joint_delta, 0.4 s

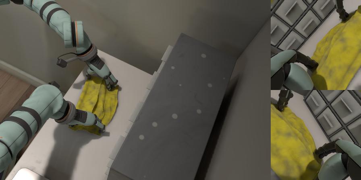R joints 118 24 -105 83 -134 68 -103, 601 62 12, 1 0 -100, 100 5 1, 77, tips 14 -4 104, 18 85 105, 3 85 106. L joints 58 59 -36 101 77 -79 51, 616 227 13, 1 0 -100, -95 31 -2, 70, tips 12 1 104, 17 -79 107, 4 -83 105. Torso joints 139. Camera 668 -277 874, 7 50 -86, 98 11 14

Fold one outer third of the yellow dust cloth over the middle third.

R509505502506505505496480t499514502i500489501m501492500 L507505502502511492503485t501486501i500506500m500505500
